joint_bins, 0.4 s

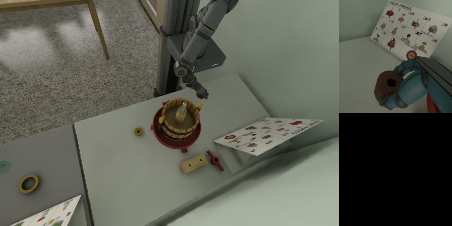R joints 11 30 -35 135 78 65 -115, 328 -71 135, -14 48 -87, 96 28 0, 48, tips 13 9 105, 20 69 105, 5 69 105. Torso joints 575. Base. Camera 693 -522 832, -39 28 -88, 40 91 11

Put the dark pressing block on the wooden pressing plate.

122 87 109 100 81 141 193 107 128 128 128 128 128 128 128 128 128 128 128 128 128
